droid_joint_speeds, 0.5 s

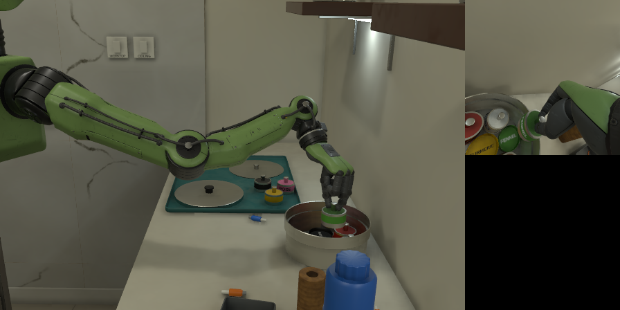R joints 40 58 57 -99 61, 400 -725 151, -15 -6 -99, -22 -97 9, 2, tips 15 34 124, 16 58 125, 6 44 68, -10 41 60. Torso joints 690. Base. Camera -535 -1104 585, 78 55 -31, 58 -81 1

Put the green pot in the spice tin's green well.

[-0.17, -0.11, -0.18, 0.24, 0.21, 1.00, 0.000, 0.000, 0.000, 0.000, 0.000, 0.000, 0.000, 0.000, 0.000, 0.000, 0.000, 0.000, 0.000, 0.000, 0.000, 0.000]
